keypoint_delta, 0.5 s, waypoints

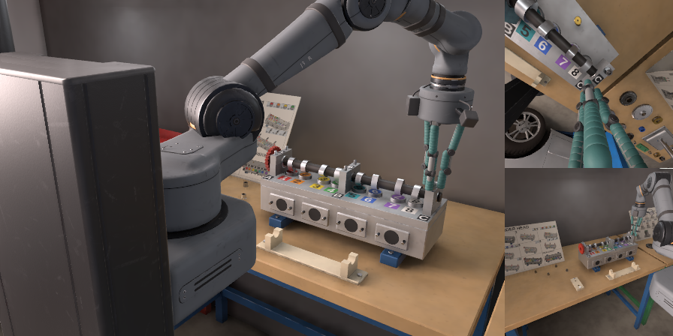R 381 351 877, 0 100 0, 65 0 76, 19. Base. Camera 1359, 0 34 94, 100 0 0

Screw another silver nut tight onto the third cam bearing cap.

R499499501507500511492500489 B500500500
